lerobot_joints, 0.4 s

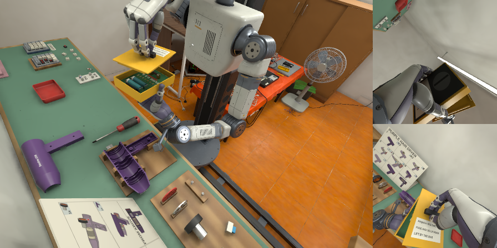R joints 131 5 -96 90 92 -76 75, 498 116 1170, 6 0 -100, 98 21 6, 8, tips 13 35 124, 26 56 125, 8 59 126, -10 43 56, -22 41 51. L joints 9 12 -9 102 148 -54 82, 505 118 1072, 6 -10 99, -32 94 12, 96, tips 14 10 123, 21 -109 122, 4 -105 126, -13 -103 122, -28 -101 104. Torso joints 630. Base. Camera 757 511 1399, -53 -43 -73, -73 66 14
{"right_j1.pos": 130.9, "right_j2.pos": 5.2, "right_j3.pos": -96.2, "right_j4.pos": 89.9, "right_j5.pos": 92.1, "right_j6.pos": -76.5, "right_j7.pos": 74.7, "right_grip.pos": 8, "right_thumb_x.pos": 13.3, "right_thumb_y.pos": 34.7, "right_thumb_z.pos": 123.8, "right_index_x.pos": 25.7, "right_index_y.pos": 55.6, "right_index_z.pos": 125.3, "right_middle_x.pos": 8.0, "right_middle_y.pos": 59.0, "right_middle_z.pos": 125.5, "right_ring_x.pos": -10.0, "right_ring_y.pos": 42.8, "right_ring_z.pos": 55.7, "right_little_x.pos": -21.7, "right_little_y.pos": 41.4, "right_little_z.pos": 51.2, "left_j1.pos": 9.3, "left_j2.pos": 11.9, "left_j3.pos": -9.4, "left_j4.pos": 102.2, "left_j5.pos": 147.8, "left_j6.pos": -54.0, "left_j7.pos": 81.8, "left_grip.pos": 100, "left_thumb_x.pos": 14.0, "left_thumb_y.pos": 10.0, "left_thumb_z.pos": 123.1, "left_index_x.pos": 20.6, "left_index_y.pos": -109.0, "left_index_z.pos": 122.4, "left_middle_x.pos": 3.9, "left_middle_y.pos": -104.9, "left_middle_z.pos": 125.8, "left_ring_x.pos": -13.2, "left_ring_y.pos": -103.3, "left_ring_z.pos": 122.0, "left_little_x.pos": -27.7, "left_little_y.pos": -100.7, "left_little_z.pos": 104.3, "t1.pos": 630.3, "forward.pos": 0.0, "left.pos": 0.0, "turn_left.pos": 0.0}

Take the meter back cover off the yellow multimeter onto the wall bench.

{"right_j1.pos": 131.1, "right_j2.pos": 5.3, "right_j3.pos": -96.0, "right_j4.pos": 89.6, "right_j5.pos": 92.3, "right_j6.pos": -76.7, "right_j7.pos": 74.4, "right_grip.pos": 0, "right_thumb_x.pos": 18.2, "right_thumb_y.pos": 58.0, "right_thumb_z.pos": 114.9, "right_index_x.pos": 21.1, "right_index_y.pos": 43.5, "right_index_z.pos": 120.0, "right_middle_x.pos": 5.9, "right_middle_y.pos": 46.5, "right_middle_z.pos": 119.5, "right_ring_x.pos": -10.3, "right_ring_y.pos": 42.3, "right_ring_z.pos": 56.0, "right_little_x.pos": -21.4, "right_little_y.pos": 41.4, "right_little_z.pos": 51.3, "left_j1.pos": 9.3, "left_j2.pos": 11.9, "left_j3.pos": -9.4, "left_j4.pos": 102.3, "left_j5.pos": 147.8, "left_j6.pos": -53.9, "left_j7.pos": 81.8, "left_grip.pos": 91, "left_thumb_x.pos": 14.1, "left_thumb_y.pos": -40.1, "left_thumb_z.pos": 123.1, "left_index_x.pos": 20.2, "left_index_y.pos": -71.8, "left_index_z.pos": 127.5, "left_middle_x.pos": 4.6, "left_middle_y.pos": -86.8, "left_middle_z.pos": 126.6, "left_ring_x.pos": -12.3, "left_ring_y.pos": -91.7, "left_ring_z.pos": 123.9, "left_little_x.pos": -27.9, "left_little_y.pos": -102.3, "left_little_z.pos": 104.0, "t1.pos": 630.4, "forward.pos": 0.0, "left.pos": 0.0, "turn_left.pos": 0.0}
